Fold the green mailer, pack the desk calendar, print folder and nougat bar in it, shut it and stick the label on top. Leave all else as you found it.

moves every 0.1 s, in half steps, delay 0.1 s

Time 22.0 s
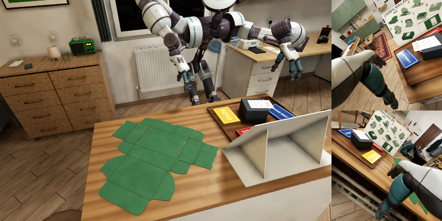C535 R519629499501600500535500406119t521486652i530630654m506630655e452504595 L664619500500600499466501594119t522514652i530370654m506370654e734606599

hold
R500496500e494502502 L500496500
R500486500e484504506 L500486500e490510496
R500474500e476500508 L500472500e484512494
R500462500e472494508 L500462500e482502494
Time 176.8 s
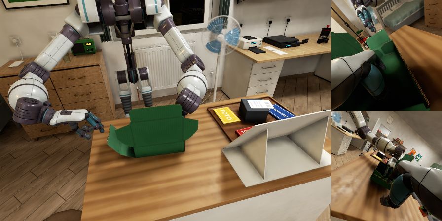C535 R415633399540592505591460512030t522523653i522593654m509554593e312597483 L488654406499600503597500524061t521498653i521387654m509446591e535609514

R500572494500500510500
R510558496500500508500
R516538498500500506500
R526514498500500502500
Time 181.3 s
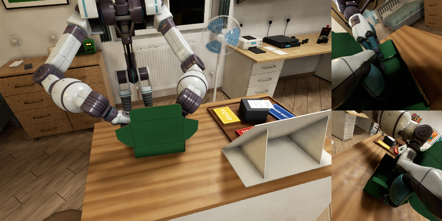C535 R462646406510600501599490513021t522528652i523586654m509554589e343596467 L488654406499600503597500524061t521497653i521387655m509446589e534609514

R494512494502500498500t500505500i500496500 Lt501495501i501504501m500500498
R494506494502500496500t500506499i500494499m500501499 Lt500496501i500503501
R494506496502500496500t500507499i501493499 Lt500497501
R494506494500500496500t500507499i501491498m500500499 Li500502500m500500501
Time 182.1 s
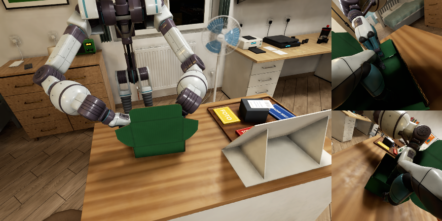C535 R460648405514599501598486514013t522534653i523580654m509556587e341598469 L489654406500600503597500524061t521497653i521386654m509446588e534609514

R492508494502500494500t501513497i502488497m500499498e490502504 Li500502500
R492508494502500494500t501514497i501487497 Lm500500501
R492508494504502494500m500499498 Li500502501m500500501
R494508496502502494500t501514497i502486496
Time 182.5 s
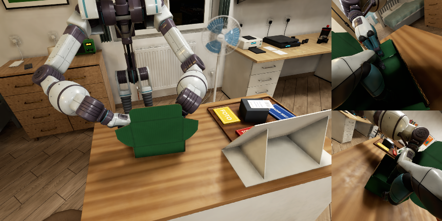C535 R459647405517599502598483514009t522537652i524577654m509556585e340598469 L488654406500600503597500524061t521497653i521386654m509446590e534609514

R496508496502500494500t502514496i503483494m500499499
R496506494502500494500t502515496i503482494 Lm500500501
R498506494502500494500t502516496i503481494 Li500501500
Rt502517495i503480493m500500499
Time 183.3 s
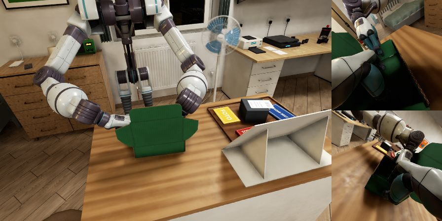C535 R458647405524597503596476513005t522541652i524577654m509555582e338600472 L488654406499600503597500523061t521498653i521387654m509446591e535609514

hold
Rt503521493i504474490m500500499
hold
Rt503522492i505473489m500500498
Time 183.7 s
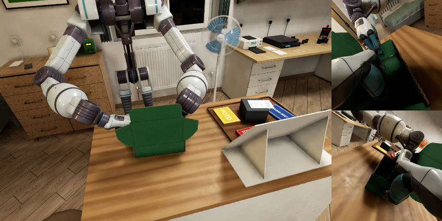C535 R458648405524597503596476513004t522541652i524576654m509555581e338600472 L488654406499600503597500523061t521498653i521387654m509446591e535609514

Rt504523492i505473489
hold
R502508496
R504514496500500502500
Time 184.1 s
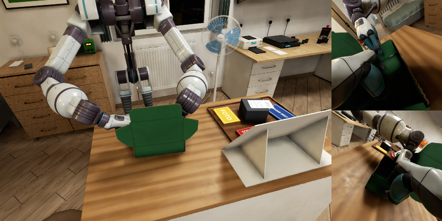C535 R458648405524597503596476513004t522542652i524576654m509555579e338600472 L488654406499600503597500523061t521498653i521387654m509446591e535609514

R504520496500500504500
R506524498500500504500
R506530498502500504500
R506534498502500506500
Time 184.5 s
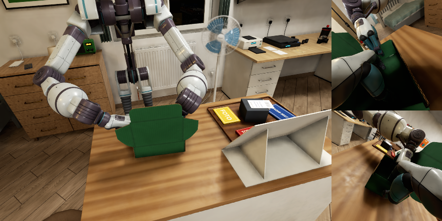C535 R458648405522598502597478513002t522542652i524575654m509556579e339600471 L488654406499600502597500524061t521498653i521387654m509446591e534609515

R506538498t502524491i504475490
R508540498502500504500 L502536498
R508540498502500504500
hold
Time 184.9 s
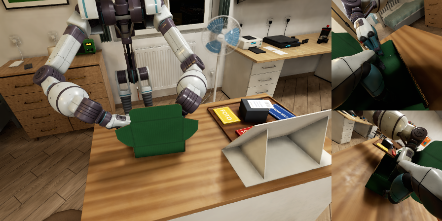C535 R458648405518598502597482513001t522543651i524572653m509557578e340599470 L488654406499600502597500524061t520498653i520387654m509446591e534609514

L504534498
hold
L504532498
L504530498
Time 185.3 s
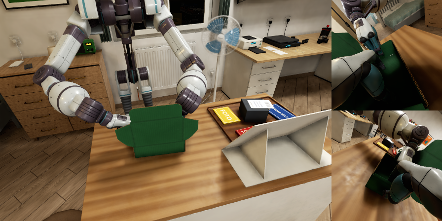C535 R459649405517599501598483513001t522542651i524571653m509557577e340599470 L488654406499600502597500524061t519498653i520387654m509446591e534609515

hold
R506542498t502519494i503484494m500499502
R506544498t501516495i502487495
R506548498t501514496i502489496
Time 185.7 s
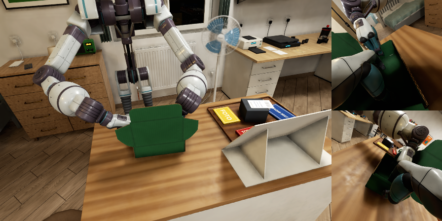C535 R459649405517599501598483513001t522542651i525571653m509557576e340599470 L488654406499600502597500524061t519498653i520387654m509446591e534609515

R506550498t501513497i502491497
R504550498t501513497i501492497 L504532496
R502552498t501513497i501494498 L504534496
R502552498
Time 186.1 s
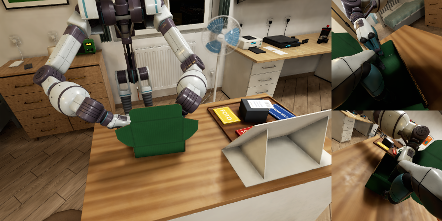C535 R459649405517599500598483513003t522539652i525568652m509557575e340599470 L488654406499600502597500524061t520498653i520387654m509446591e534609515

R502554498t501513497i501496499
hold
Rt501513497
Ri500498499
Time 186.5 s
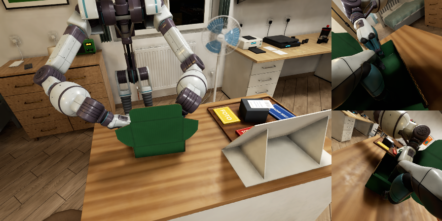C535 R459650405516599500598484514003t522538653i526566652m509557576e340599470 L488654406499600502597500524061t519497653i520386654m509446591e534609514

hold
Rt501514496i500498499
R500552498t502523493i502490496m500499504
R500554498t503528490i503484493 L502534498
R500556498t503529490m500499503
R500558498
hold
L502536496
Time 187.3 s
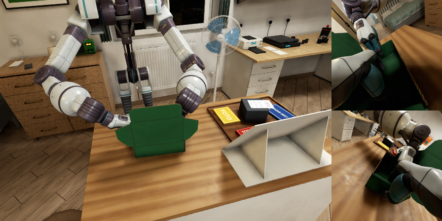C535 R459650405516599499598484514001t522539653i526565651m509557576e340599470 L488654406499600502597500524061t519498653i520387654m509446591e534609515

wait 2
R500560498t502525492i502489495
Rt501520494i501493497
Rt501517495i500496498
Rt501515496i500498499
Rt501513497i500499500
Rt501512497i500501500
hold
Rt501511497i500501500
Rt500511497
hold
Rt500511498i499501501
R498558498t501515496i501497499m500499504
R498554498t502525492i502487495m500499505
R496552498t502530489i503483492 L504538496
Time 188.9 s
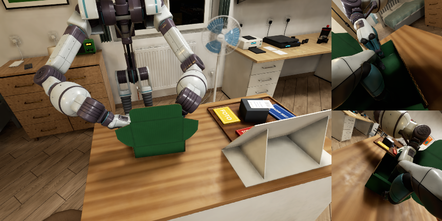C535 R459650405516599499598484514004t522537653i525567652m509557575e340599470 L488654406499600502597500524061t519498653i520387654m509446591e534609515

Rt503531489i503484493m500499504
L502538498
R498552498 L502538498
R502508490502500500500m500499503
hold
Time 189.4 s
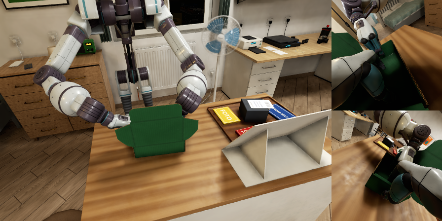C535 R459650405516599499598484514001t522539653i527565651m509557575e340599470 L488654406499600502597500524061t520498653i520387654m509446591e534609515

Rt502530489i502483492
hold
hold
hold
